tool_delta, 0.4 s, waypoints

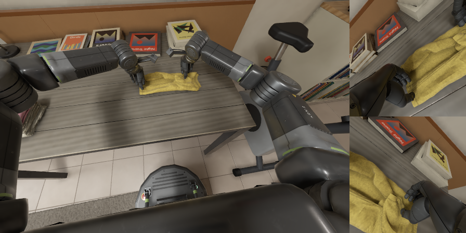R 62 469 521, 2 99 -12, -15 12 98, 28, tips 15 25 124, 21 68 125, 4 68 125, -13 68 121, -27 68 109. L -168 476 444, 3 98 -22, 14 -22 -97, 28, tips 15 -25 124, 21 -68 125, 4 -68 125, -13 -67 122, -28 -69 109. Base. Head -9 52. Camera 1243, 1 88 47, 100 -2 0

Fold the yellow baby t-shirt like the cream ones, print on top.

R500534493486500500498t500500500i500500500m500500500r500501500l500501500 L500475490524500500499t500499500i499501500m500500500r500500500l500500500 B500500500
